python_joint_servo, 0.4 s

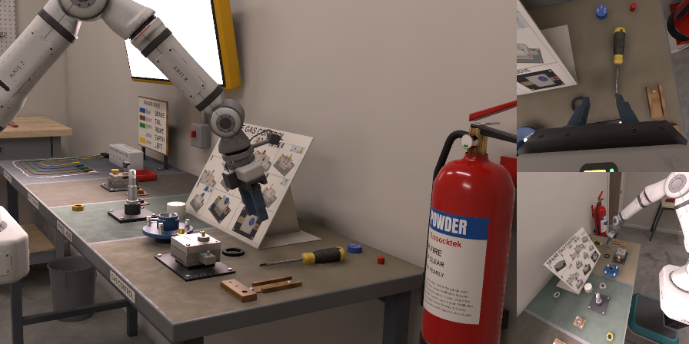R joints 24 33 103 15 26 150, 628 -221 117, 34 -3 -94, -9 -100 0, 48. Torso joints 543. Camera -104 -1396 465, 52 83 -18, 85 -52 3
arm.servo_j([0.411, 0.583, 1.790, 0.254, 0.450, 2.614])
arm.gripper.move(0.048)
torso.move(0.543)

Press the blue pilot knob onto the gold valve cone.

arm.servo_j([0.385, 0.778, 1.510, 0.466, 0.387, 2.423])
